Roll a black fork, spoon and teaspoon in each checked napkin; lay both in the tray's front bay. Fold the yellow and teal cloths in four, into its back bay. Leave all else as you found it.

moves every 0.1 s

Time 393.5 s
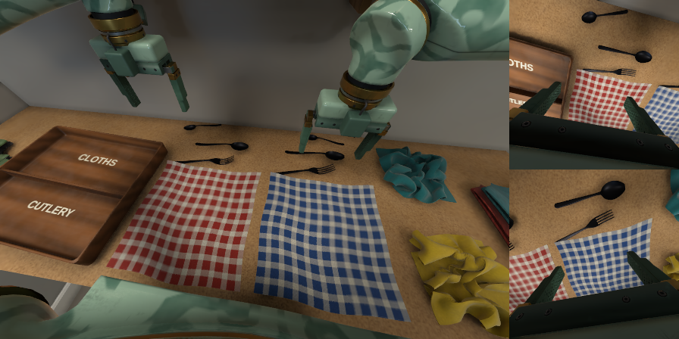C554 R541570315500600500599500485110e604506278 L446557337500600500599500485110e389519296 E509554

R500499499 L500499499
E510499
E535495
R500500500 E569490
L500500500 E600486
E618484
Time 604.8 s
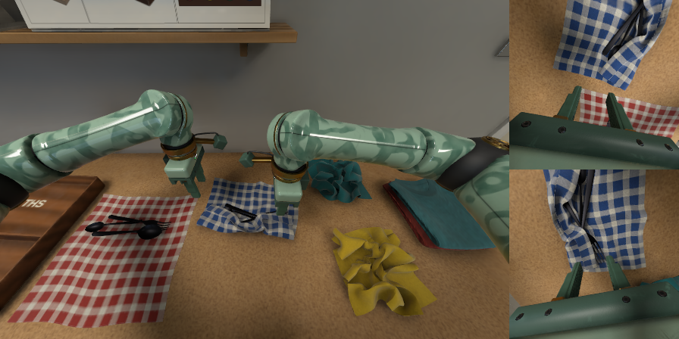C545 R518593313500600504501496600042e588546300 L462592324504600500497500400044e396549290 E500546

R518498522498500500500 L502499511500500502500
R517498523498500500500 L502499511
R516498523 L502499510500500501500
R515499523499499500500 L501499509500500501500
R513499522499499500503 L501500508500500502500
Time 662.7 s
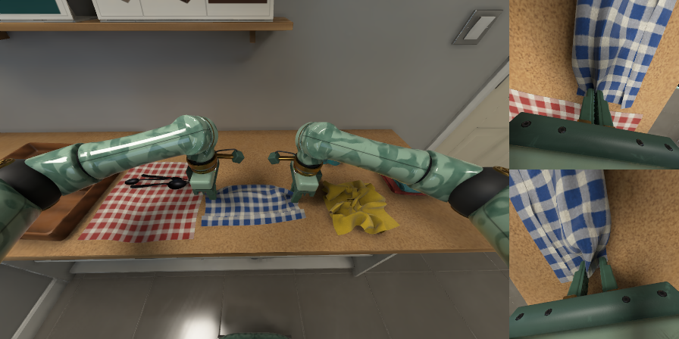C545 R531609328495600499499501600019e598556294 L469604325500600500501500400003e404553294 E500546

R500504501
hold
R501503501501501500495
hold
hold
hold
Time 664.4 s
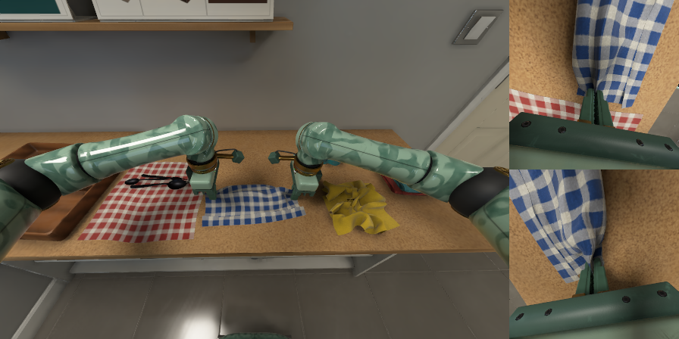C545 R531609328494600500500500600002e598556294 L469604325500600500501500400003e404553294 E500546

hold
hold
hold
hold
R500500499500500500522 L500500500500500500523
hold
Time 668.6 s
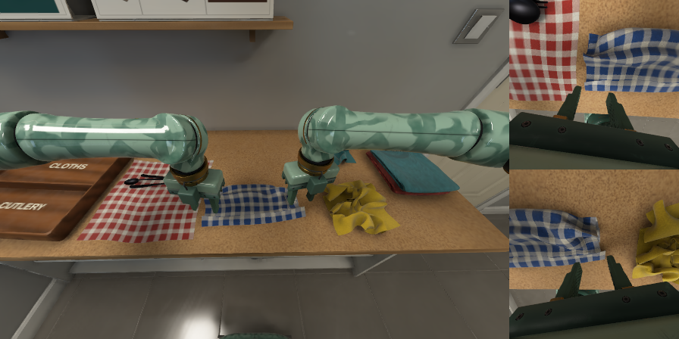C545 R531595316500600500597500523044e600533295 L469595309500600500599500489044e399533293 E500546

R500502496500511501500 L500502494500488500500
R500501497500507501500 L499501496500493500500
hold
L500500500
hold
hold
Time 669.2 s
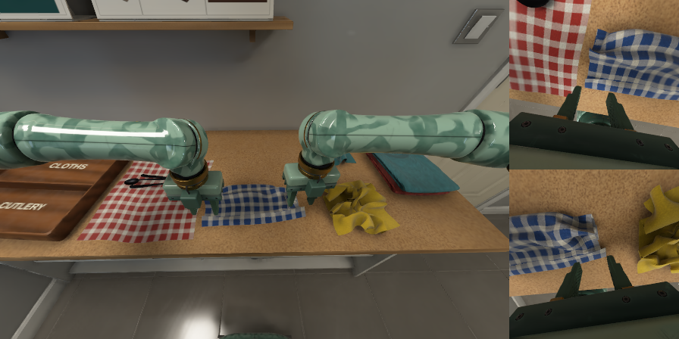C545 R531596315500600500599500513044e601533295 L469596307500600500600500501044e399532293 E500546

hold
R499507500500497499500 L503507502
R499514501500495499497 L506514504500500500497
R499519501500495500500 L506519504
R499519501500496500500 L503519502
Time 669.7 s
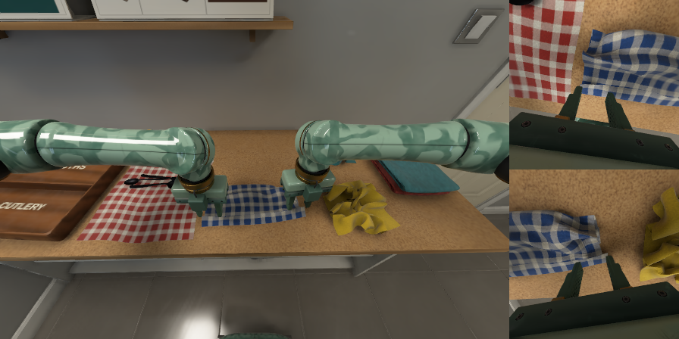C545 R531602315500600500598500519041e600536295 L471602309500600500600500501041e401535294 E500546

R500519500 L501519500
R500517500 L500518499e500517499
R500511500 L500511499
hold
hold
R500499499
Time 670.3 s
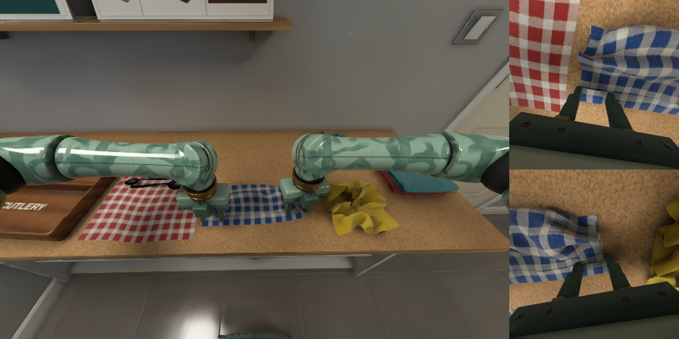C545 R531608316501600500598499520041e599541296 L471608309500600500600500501041e401542294 E500546

L500500500
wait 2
R500500499
R500502499 L500501500
R500503500 L500502500
R500503500501500500495 L500503499500499500495
R500502499 L500502499
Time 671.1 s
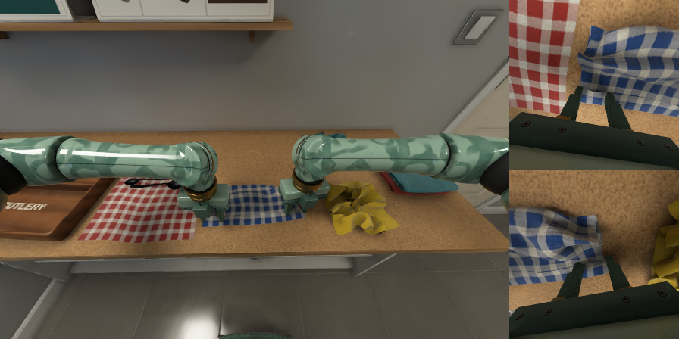C545 R531609316501600500598499520037e599542296 L471609309500600500600500501036e401542294 E500546

R500503499500500500500 L500502499
hold
R500503499499500500495 L500503499500500500495
hold
R500502499500500501495 L500502499500500500495
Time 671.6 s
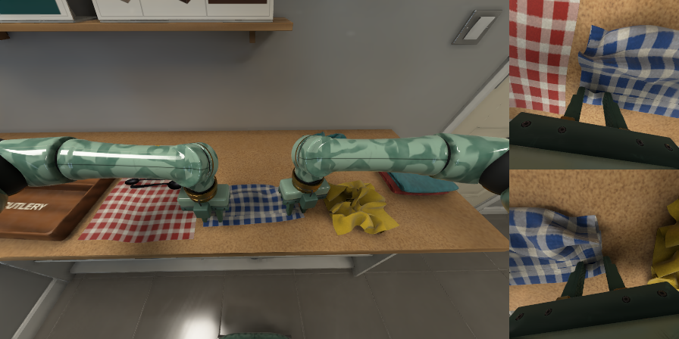C545 R531609316501600500598499520032e599542296 L471609309500600500600500501032e401542294 E500546

hold
R500503499500500500495 L500502500500500500495
hold
R501503500500500500495 L499502500499500500495
R501502500
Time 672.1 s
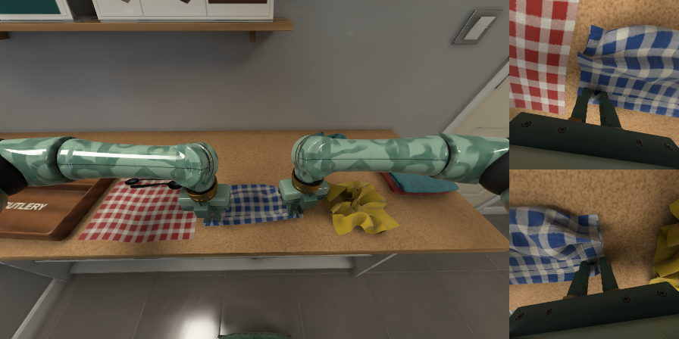C545 R530609316500600500598500520020e599542296 L472609309500600500600500501019e401542294 E500546

R502503500500500500495 L499502499500500500495
hold
R503503500500500499497 L497502500500501501497
hold
R503503500500499499495 L497503500500500501496
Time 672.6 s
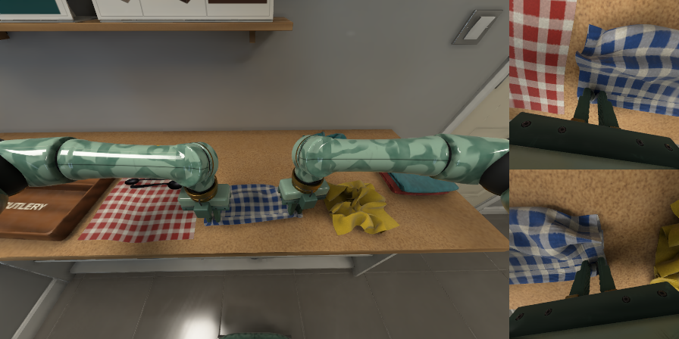C545 R530609316499600500598501520015e599542296 L472609309501600500600499501014e401543294 E500546

hold
R502503499500500499497 L497502499500500501497
hold
R502503499500500499497 L497503500500500501497
hold
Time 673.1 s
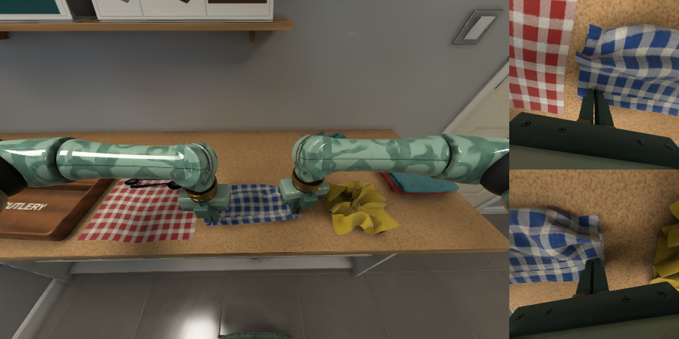C545 R530609316499600500598500520000e599542296 L472609309501600500600499501003e401543294 E500546

R502503499500499499507 L498502500500500501504
hold
R500502500500500499497 L498502500500500501497
hold
R500503499
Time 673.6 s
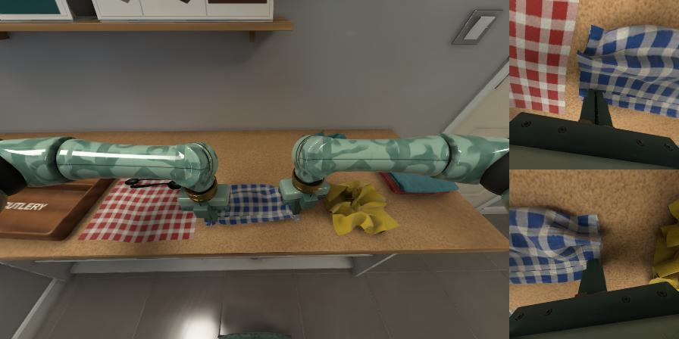C545 R530609316500600501598500520000e599542296 L471609309501600500600499501002e401542294 E500546

hold
hold
R501503500 L499503499500500500505
hold
L499502500
hold
R501502500
hold
L499503499
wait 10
R500497500500500500500
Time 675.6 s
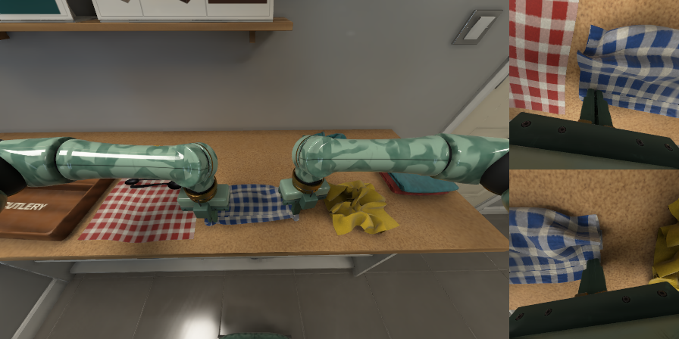C545 R530609316500600500598500520000e599542296 L471609309501600501600499501002e401542294 E500546

R501494500499500500510
R501490500499500500508
R500488499500500499527
R498487498
R497488498500500500523
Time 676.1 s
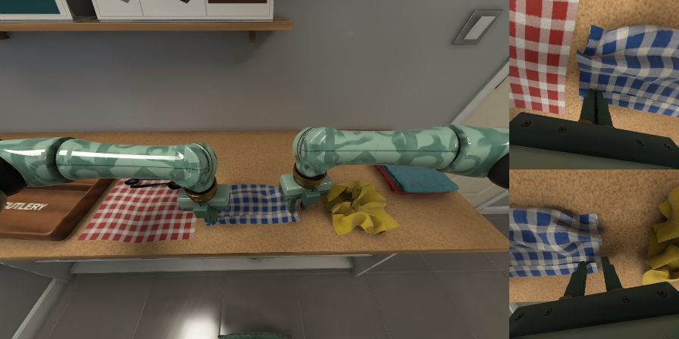C545 R530604315501600500598499520041e599539296 L471609309501600501600499501002e401542294 E500546

R496489498
R496491497
R497495498
hold
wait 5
R499500500
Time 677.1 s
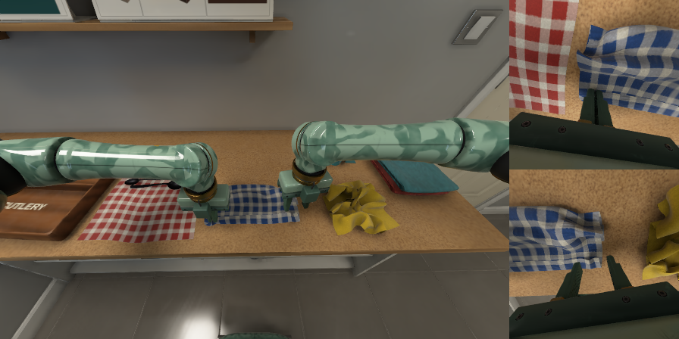C545 R529601315500600500598500520044e599536296 L471609309501600501600499501002e401542294 E500546

hold
hold
hold
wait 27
R497503496500503500497
R494507492500506500500
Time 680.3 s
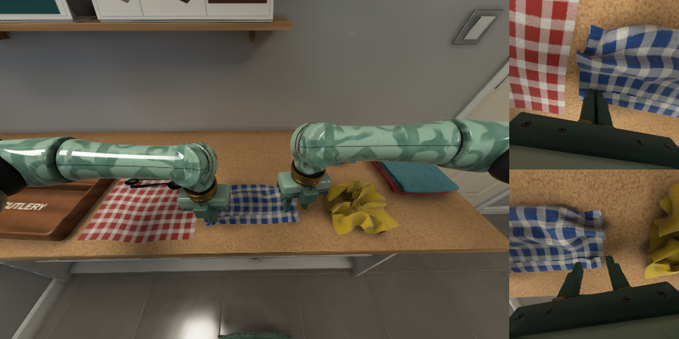C545 R528602314500600500599500517041e598536297 L471609309501600501600499501002e401542294 E500546

R493510491500507500500
R495510494500507500500
R497512497
R499513498
hold
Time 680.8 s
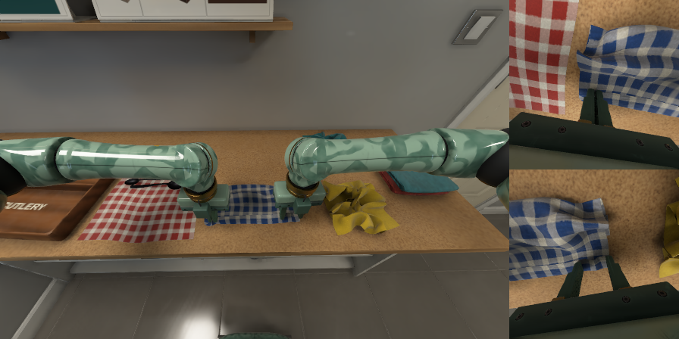C545 R526608311500600500600500510041e596539298 L471609309501600501600499501002e401542294 E500546

R500503499
R499500500500500500497
R500500500500500500509
R500499500
hold
hold
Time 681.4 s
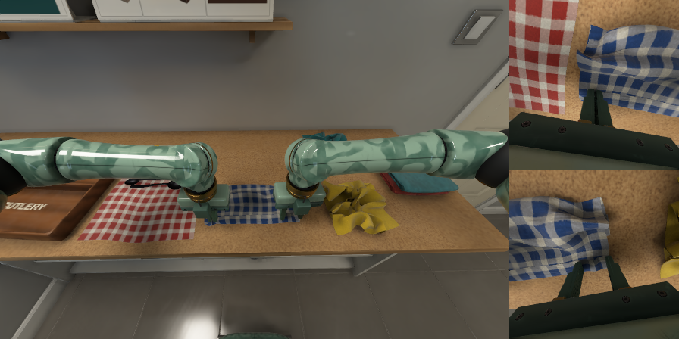C545 R526608311500600500600500510040e596540298 L471609309501600501600499501002e401542294 E500546

hold
R500500500
R500502500
R500503500
R500503500
R500503500
R500503500
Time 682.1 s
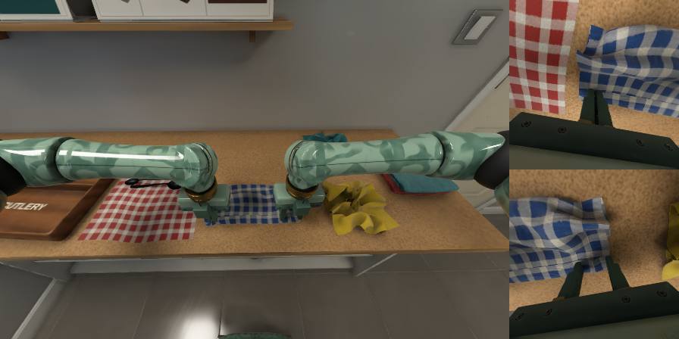C545 R526609311500600500600500510040e596540298 L471609309501600501600499501002e401542294 E500546

R499504500500500500495
hold
R497503499499500501495
hold
R497503499500500501495
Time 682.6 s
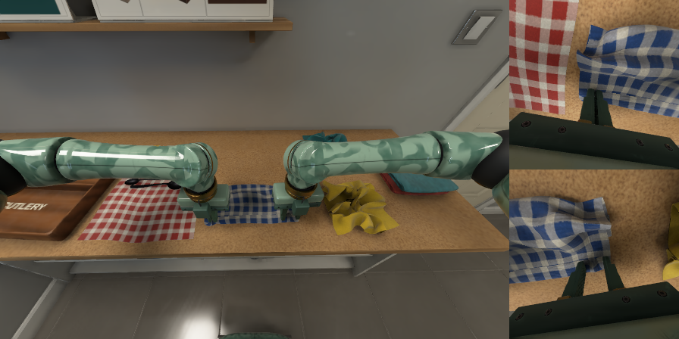C545 R526609312500600500600500510031e596541298 L471609309501600501600499501002e401542294 E500546

R497503499
R496503499500500500495
R496503499
R496503499499500501495
hold
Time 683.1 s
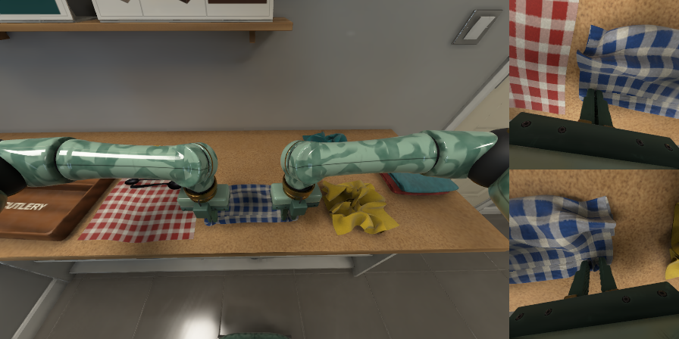C545 R525609311501600500600499510017e594540299 L471609309501600501600499501002e401542294 E500546

R497502499500500501495
R496503499
R496503499500500500496
R497503498
R497503498499500501497
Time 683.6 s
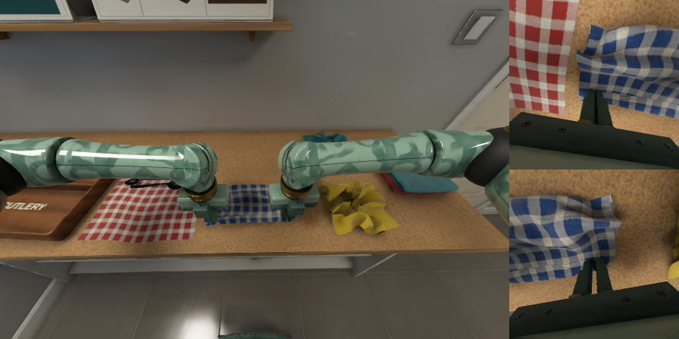C545 R523609311501600500600499510009e593540299 L471609309501600501600499501002e401542294 E500546

R497503499
R497503499
R496503499500500500500
hold
hold
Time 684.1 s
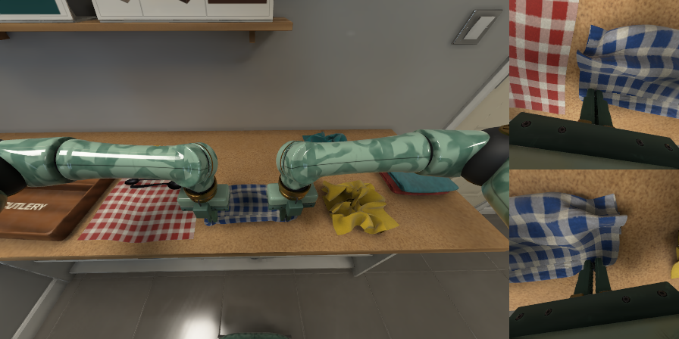C545 R522609311501600500600499510006e592540300 L471609309501600501600499501002e401542294 E500546

hold
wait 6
R498499499500501501500 L499500500499500501500
R498496499 L499497500
R499493500500501501497 L499493501
R500491500500502500500 L500491501
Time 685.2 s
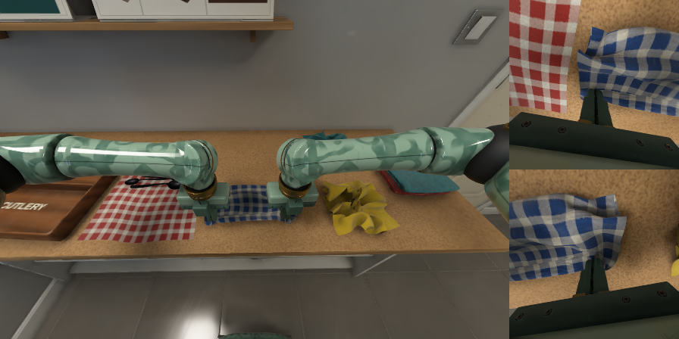C545 R522608311500600500600500509002e593539299 L471608309500600500600500501002e401541294 E500546

R500490501500503500500 L501490502
R500491501500503500500 L500490502
R500491502500503500500 L500490503
R500491502500503500505 L500491503
R500492503500503500500 L500492504
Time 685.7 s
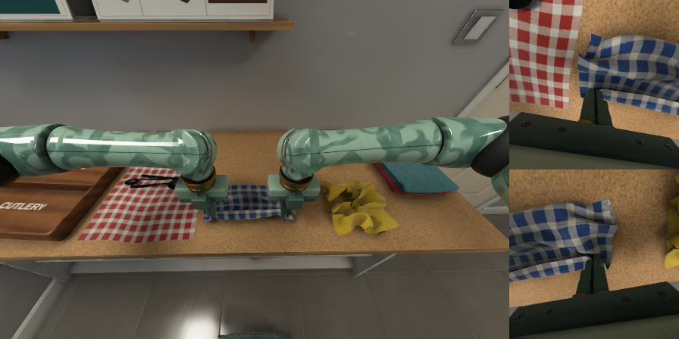C545 R522603312500600500600500503002e593536299 L471603311500600500600500501002e401538295 E500546

R500493503500503500500 L500493503
L500496502
L500498501500501500500
hold
hold
L500500499
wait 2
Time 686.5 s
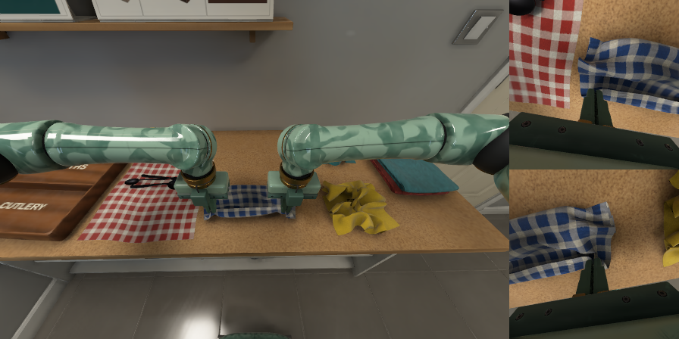C545 R522601313500600500600500501002e592534299 L471601312500600500600500500002e402537295 E500546

hold
R500490503 L501491503
R501481507 L502481508
R501475511 L502475512500499500500
R502475513 L501475514
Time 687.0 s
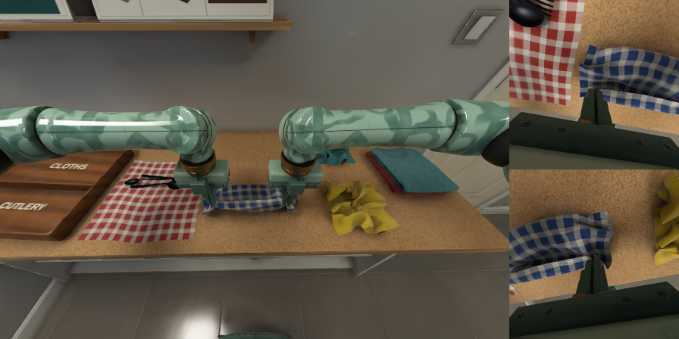C545 R522595316500600500600500501002e592530299 L472595315500600500600500501002e402533295 E500546

R501475516 L501476517
R501477519 L502477520
R501479521 L502479522
R502482523 L501481523
R501485523 L500484523
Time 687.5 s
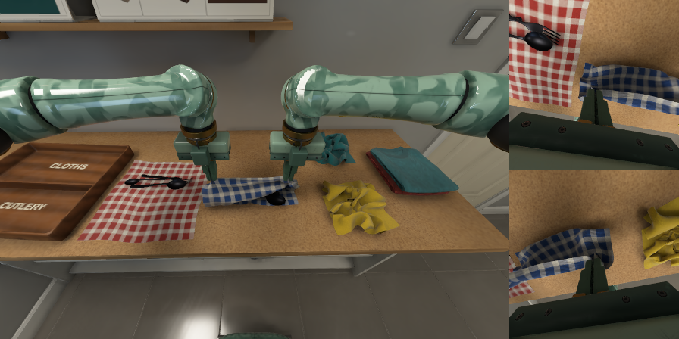C545 R523583327500600500600500501002e590524299 L472583327500600499600500501002e406526296 E500546

R501488520 L501488520
R500493513 L501493512501500500500
L500497504
R500499500
hold
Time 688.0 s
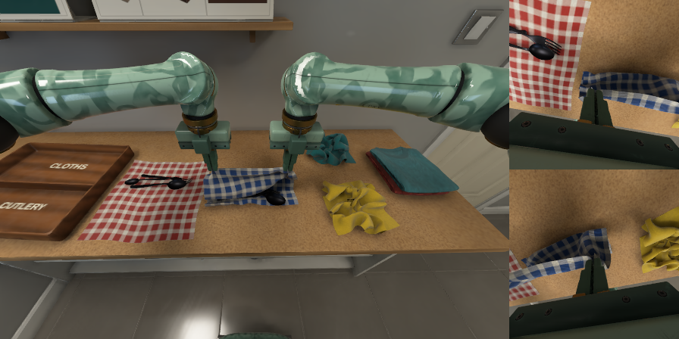C545 R523580332500600500600500501002e588523300 L472580331500600500600500501002e408525297 E500546

hold
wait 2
B502500500
B506500500
B510501500
B513501500
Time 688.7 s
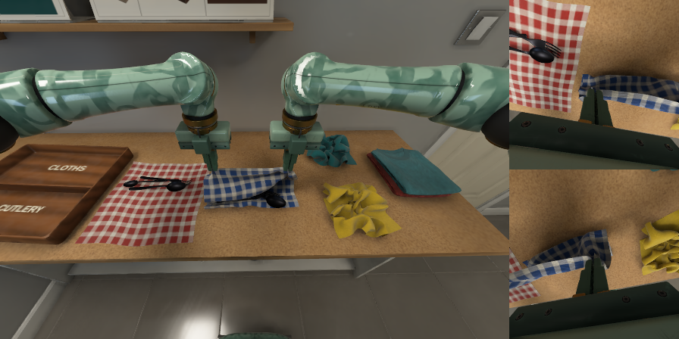C545 R523580332500600500600500501002e588523300 L472580331500600500600500501002e408525297 E500546

B515501500
B518500500
B520501500
B520501500
B520501500
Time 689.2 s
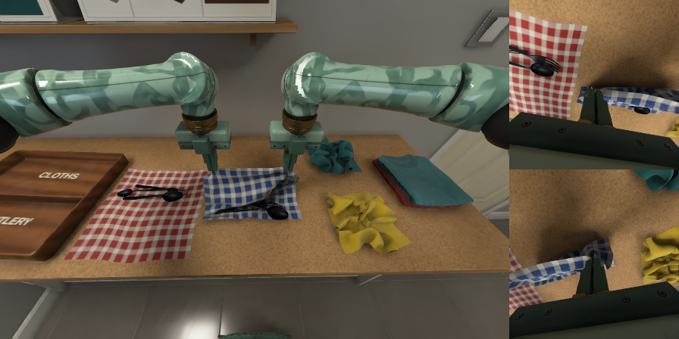C545 R523580332500600500600500501002e588523298 L472581331500600500600500501002e409525296 E500546

B520501500
B519501500
B517501499
B515500500
B512500500
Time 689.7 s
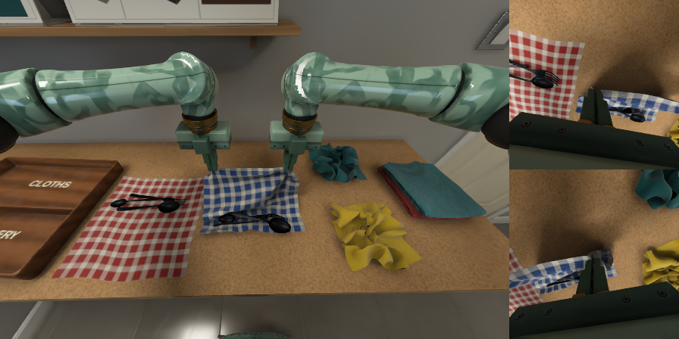C545 R523580332500600500600500501002e588523299 L472581331500600500600500501002e409525296 E500546

B508500500
hold
hold
hold
hold
